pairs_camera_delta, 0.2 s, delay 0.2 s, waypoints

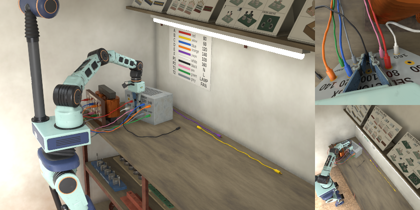R -127 28 2762, 2 95 31, -69 -21 69, 13. Base. Camera 966, -1 -95 -31

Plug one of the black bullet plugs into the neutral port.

position x=+0 y=+0 z=+0 rotation rx=+1.2 ry=+0.2 rz=-1.0 grip=-11 | base forward=+0 left=+0 turn_left=+0.0
